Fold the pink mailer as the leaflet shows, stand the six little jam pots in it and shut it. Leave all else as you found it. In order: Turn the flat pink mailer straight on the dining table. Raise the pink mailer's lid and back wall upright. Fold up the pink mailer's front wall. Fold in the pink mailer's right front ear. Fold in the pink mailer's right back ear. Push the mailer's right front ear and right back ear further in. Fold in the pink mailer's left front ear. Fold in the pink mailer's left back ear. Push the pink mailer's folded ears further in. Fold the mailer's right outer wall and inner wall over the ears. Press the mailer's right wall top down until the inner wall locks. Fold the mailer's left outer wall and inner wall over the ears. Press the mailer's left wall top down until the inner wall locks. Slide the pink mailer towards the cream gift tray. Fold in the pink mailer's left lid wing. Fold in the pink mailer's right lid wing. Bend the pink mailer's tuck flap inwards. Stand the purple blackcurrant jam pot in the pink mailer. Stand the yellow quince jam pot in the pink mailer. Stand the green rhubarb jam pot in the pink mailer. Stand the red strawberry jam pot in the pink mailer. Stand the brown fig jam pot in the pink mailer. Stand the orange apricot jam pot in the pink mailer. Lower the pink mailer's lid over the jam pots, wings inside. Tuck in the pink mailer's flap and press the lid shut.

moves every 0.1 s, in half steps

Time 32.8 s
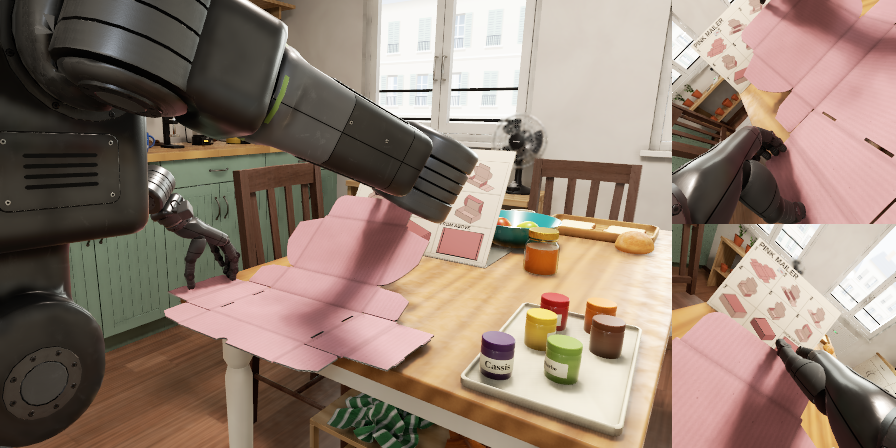C513 R529554494511598514560482578000t564596580i523580605m504584611r487578606l469568591e526517390 L438584489501600501424501435075t515499624i521411626m504408625r488407622l473408608e341521475

R501498498e483468493 Le508478486
Ri500499500e483468495 Le510478486
Re483468495 Lm500499500e510478486
Re484468497 Lt501495500i500501500e510478486
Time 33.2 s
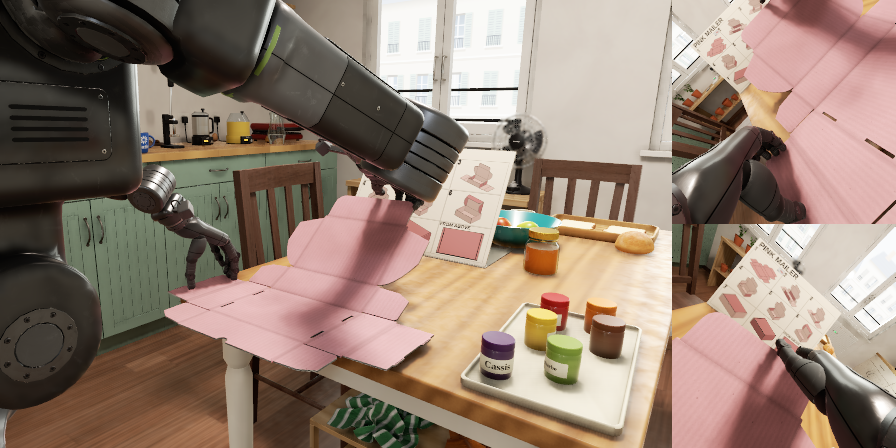C513 R530553494511598514560482578000t564596580i523580605m504584611r487578606l469568591e523510389 L438584489501600500424501435076t514499625i521409626m504409625r488407622l473408608e343515472

R501498498e486472498 L495514494t501492500i500502500m500501500e508482486
Re488478499 Li500503500e508486488
Re490484499 Lt501494501i500502500m500501501e507490490
R500496500i501500500 Lt501495501
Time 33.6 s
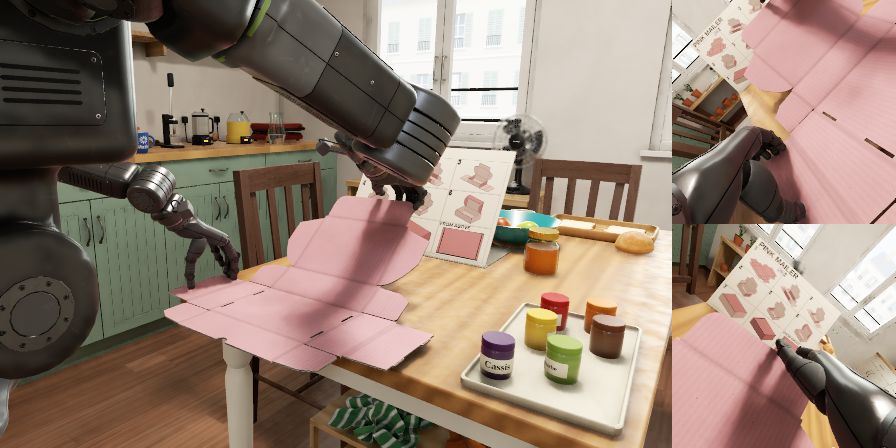C513 R530553494511598514560482578000t564596580i523580605m504584611r487578606l469568591e520506389 L438584489501600500424501435076t514499624i521409625m504408625r488407622l473408608e344511471

Re496490499 Lt501496501i500501500m500500501e504498493
R499496498 Lt501497500
hold
R501498498i499499500 Lt501498500i500499500
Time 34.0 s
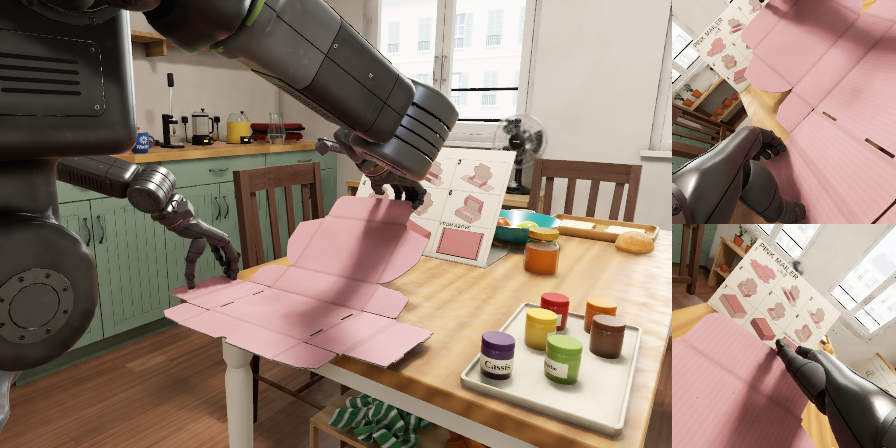C513 R529553494512598515560481578000t564596580i524581605m504584611r487578606l469568591e520504389 L438584489501600501424501435076t514499624i521409625m505409625r488407622l473408608e344510470

hold
hold
hold
R488478484498502501500
R475460470494502505500
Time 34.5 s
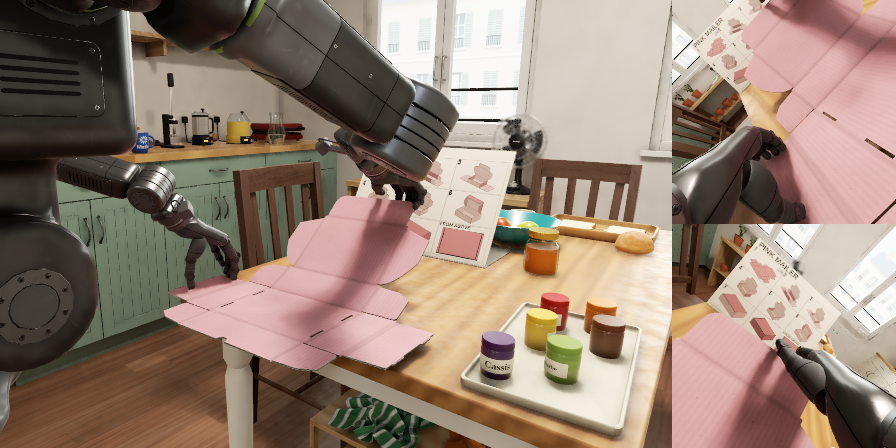C513 R529552493511598514560482578000t564596580i523581605m504584611r487578606l469568591e520504388 L438585489501600501424501435076t514500624i521409626m505409625r488407622l473408608e344510470

R464440454491502508500
R456434443489502509500i500499499
R448432437489502509500e528478477
R445438432487502509500e525478480
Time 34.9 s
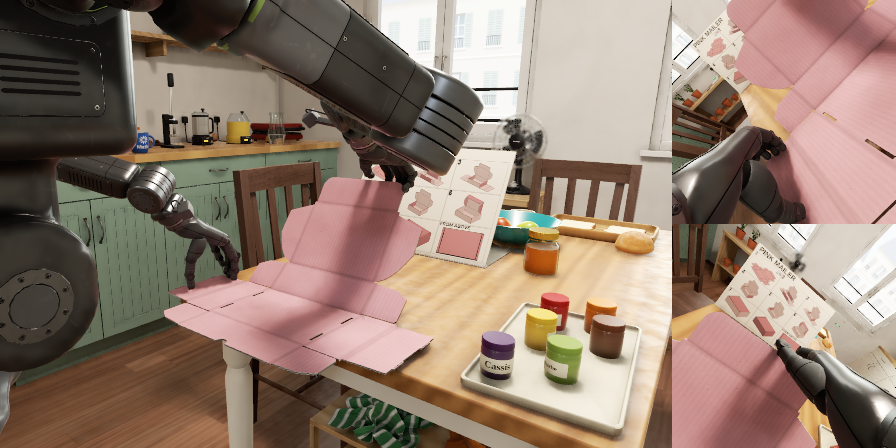C513 R521541483506599508562490578000t564596580i523580605m505584611r486579606l469568591e525502383 L438584489501600501424501435076t514500624i521409626m505409625r488407622l473408608e344510470

R444444429487502509500e520482481
R440450426486502511500e517486484
R437458423486502511500
R438468421486502511500
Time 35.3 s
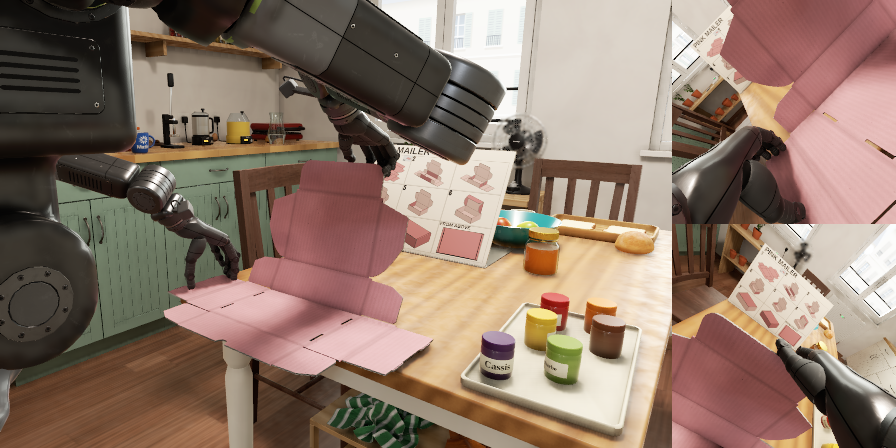C513 R509531468500600500564500577000t564596580i523580604m505584611r486579606l469568591e529499380 L438584489501600501424501435076t514499624i521409626m505408625r488407622l473408608e345510470

R436476421486504511500r501499499
R434484418486504511500
R434494418486502511500i500501501
R434502418486502511500e505500491
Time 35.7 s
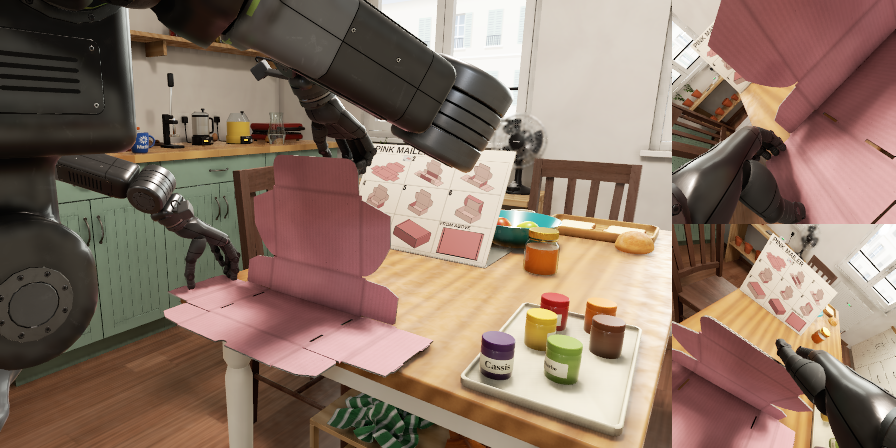C513 R496528453494600493565509576000t564596580i523580605m505584611r487579605l469568591e530501377 L438584489501600501424501435076t514499624i521409626m505408625r488407622l473408608e345510470

R434512418484502512500r500499500e515478492
R434520420484502512500e520462495
R438528421486502513500e520458495
R439538424486504513500r500498501e517460499
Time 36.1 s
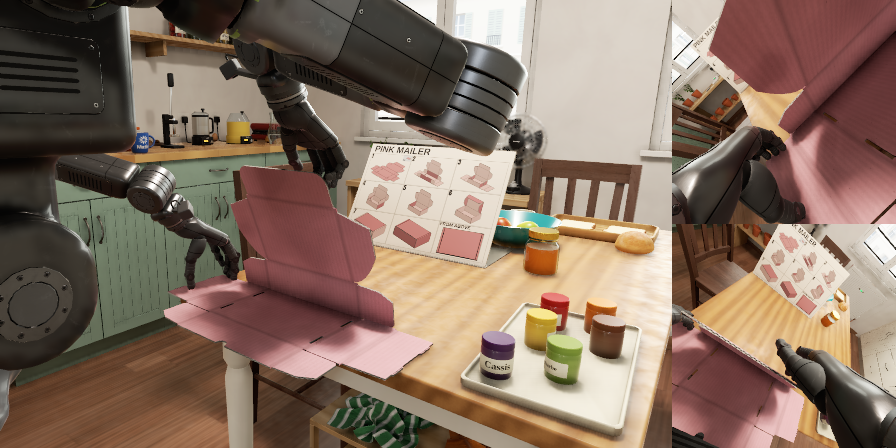C513 R484531437487598485565520574000t564596580i523581605m505584611r487579605l469568591e533495375 L438584489501600501424501435076t514499624i521408625m505408625r488407622l473408608e345510470

R440548426486504513500e509478498
R444554429486504513500r499499501e497510497
R448562435486502513500e490538491
R452570438486502511500e485552487
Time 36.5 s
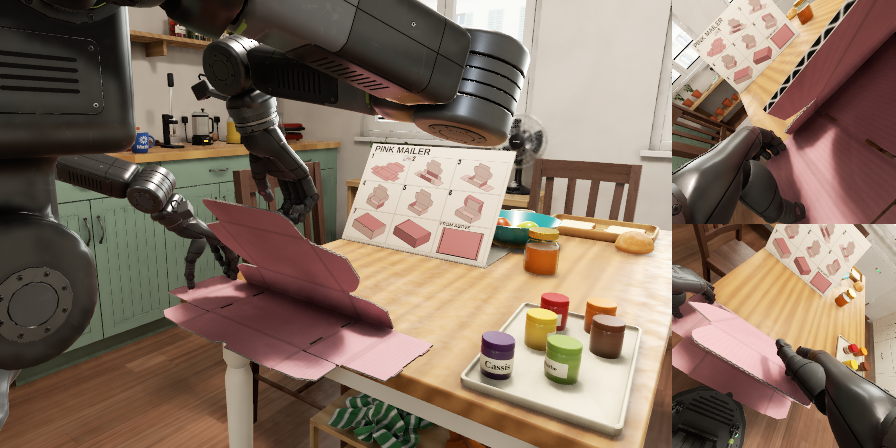C513 R472541423479595477564532570000t564596580i523581605m505584611r486577606l469568591e533496375 L438584489501600501424501435076t514499624i521408625m505408625r488407622l473408608e345510470

R459570448488502511500r500501500e484550483
R465566456491502510500e487544481
R472564467491502510500e489540480
R475564470491502508500e489538482
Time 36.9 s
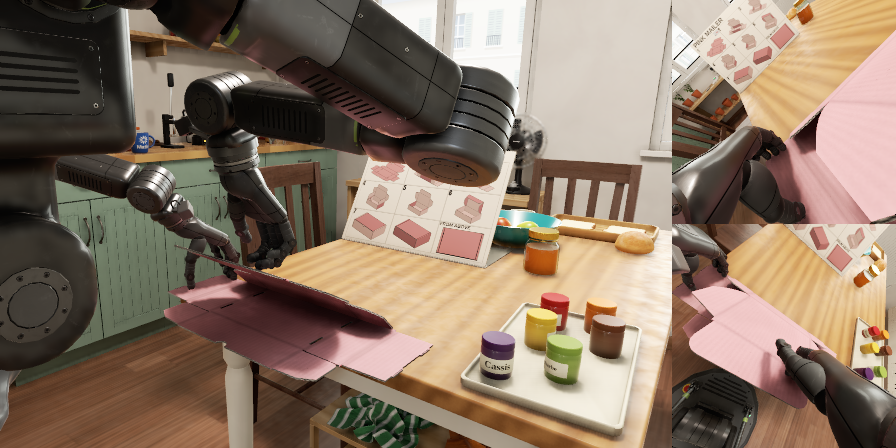C513 R465554414472591471563540566000t564596580i523581605m504584611r486578606l469568591e531505371 L438584489501600501424501435076t514499624i521408625m505408625r488407622l473408608e345510470

R477562472491502508500m501500500e487536480
R476554468491502508500e487532481
R471522462e489522488
R467490455e490516499
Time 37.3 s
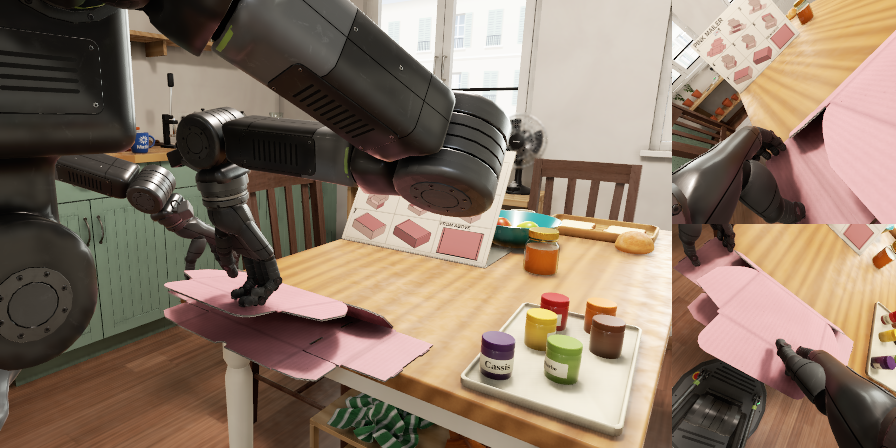C513 R460564407468588466562547563000t564596580i523581605m505585611r486578606l469568591e528511368 L438584489501600501424501435076t514499624i521408625m505408625r488407622l473408608e345510470

R465472454502500501500m500499500e490510507
R470472460
R484482477501500498500m499499500
hold
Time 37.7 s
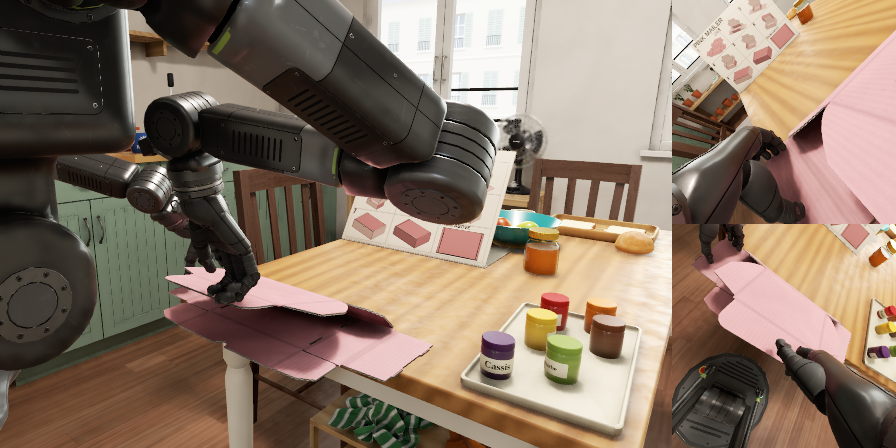C513 R454559400468589467562546564000t564596580i523581605m505584611r486578606l469568591e526512370 L438584489501600501424501435076t514499624i521408625m505408625r488407622l473408608e345510470

R500498500
hold
hold
R502500501t502498502i500501502m500501500
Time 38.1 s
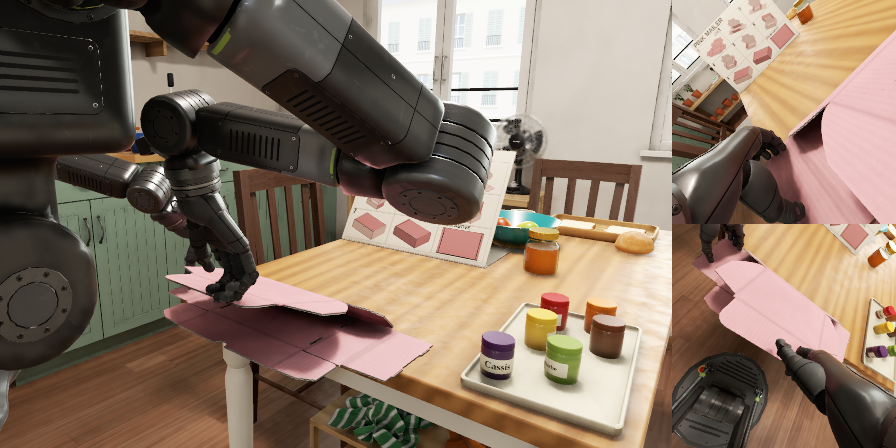C513 R454559400469589467562545564000t564595580i523581605m505584611r486578606l469568591e526513370 L438584489501600501424501435076t514499624i521408625m505408625r488407622l473408608e345510470

Rt512478515i499506511m500502503r500502501l500501501
Rt506447533i499515518m500508508r501508508l500506507
Rt477421541i498521514m500514511r501518513l502518514
Rt442416527i499514507m500519510r501520512l502532509
